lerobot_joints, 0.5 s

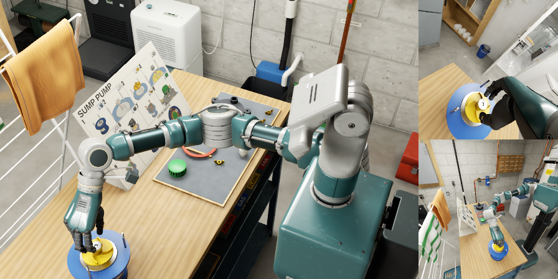R joints 75 12 -74 68 99 -70 -49, 567 121 165, 0 -1 -100, -14 99 0, 36, tips 14 22 124, 23 72 125, 6 72 126, -10 40 66, -21 39 59. Torso joints 758. Base. Camera -16 620 1194, 33 -64 -70, -89 -45 -1
{"j1.pos": 74.9, "j2.pos": 12.5, "j3.pos": -74.2, "j4.pos": 68.3, "j5.pos": 98.5, "j6.pos": -70.4, "j7.pos": -48.8, "grip.pos": 37, "thumb_x.pos": 14.4, "thumb_y.pos": 21.5, "thumb_z.pos": 124.3, "index_x.pos": 23.4, "index_y.pos": 72.2, "index_z.pos": 125.5, "middle_x.pos": 5.8, "middle_y.pos": 71.9, "middle_z.pos": 125.6, "ring_x.pos": -9.6, "ring_y.pos": 40.0, "ring_z.pos": 65.8, "little_x.pos": -21.5, "little_y.pos": 39.4, "little_z.pos": 59.3, "t1.pos": 758.2, "forward.pos": 0.0, "left.pos": 0.0, "turn_left.pos": 0.0}

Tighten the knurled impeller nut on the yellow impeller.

{"j1.pos": 78.4, "j2.pos": -1.0, "j3.pos": -73.6, "j4.pos": 42.9, "j5.pos": 107.3, "j6.pos": -93.2, "j7.pos": -90.1, "grip.pos": 37, "thumb_x.pos": 14.6, "thumb_y.pos": 21.3, "thumb_z.pos": 124.3, "index_x.pos": 23.5, "index_y.pos": 72.3, "index_z.pos": 125.2, "middle_x.pos": 5.8, "middle_y.pos": 72.1, "middle_z.pos": 125.7, "ring_x.pos": -9.6, "ring_y.pos": 39.9, "ring_z.pos": 65.8, "little_x.pos": -21.3, "little_y.pos": 39.5, "little_z.pos": 59.4, "t1.pos": 757.5, "forward.pos": -0.1, "left.pos": 0.0, "turn_left.pos": 0.0}
